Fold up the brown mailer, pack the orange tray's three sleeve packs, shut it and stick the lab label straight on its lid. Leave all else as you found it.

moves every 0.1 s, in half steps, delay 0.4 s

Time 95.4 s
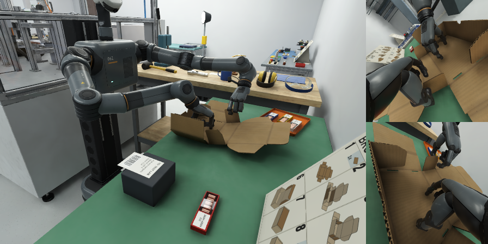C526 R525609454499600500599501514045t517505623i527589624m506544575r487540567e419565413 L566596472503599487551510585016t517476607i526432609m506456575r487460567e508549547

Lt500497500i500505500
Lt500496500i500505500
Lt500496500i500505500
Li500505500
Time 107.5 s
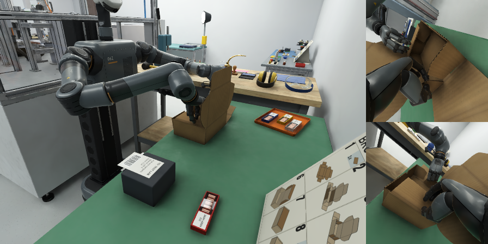C526 R515589436509599510554486583022t518536621i525568624m506582624r485578621e412558407 L547600481540589476549501587000t516465608i524452608m506455563r486457556e504563591

Rt501482502i501509501 L507500497
R500516500t502484502i501507501
R500518500503500501500t502488501
R499528498506500499500t503489501
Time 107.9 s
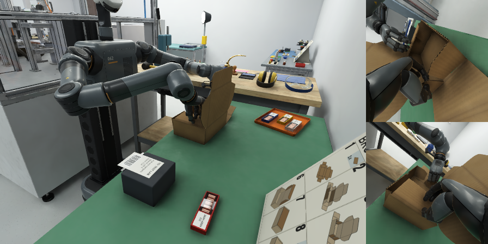C526 R513589436509599512555485582026t516532621i526569624m506579624r485577621e411558407 L547600481539589477549501587000t517465608i524452608m506455563r486457556e504562591

R497540495508500498500t503490501
R497552495506500499500
R499560498507500501500t504490502
Ri500501500
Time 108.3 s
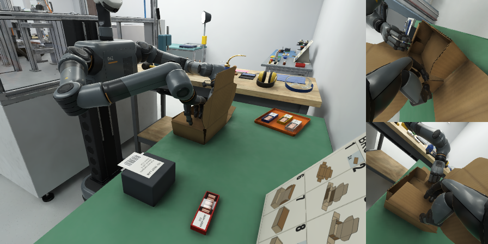C526 R513589437509599513555485582043t515519623i526577625m506578624r485577621e411558407 L548599481538590477549501587000t517465608i524452608m506455563r486457556e505562590

R508506494501500502500t504489502i500502500r500501500 B500500500
Rt505488502
R505508497
Rt500500499 L500500500500500500500
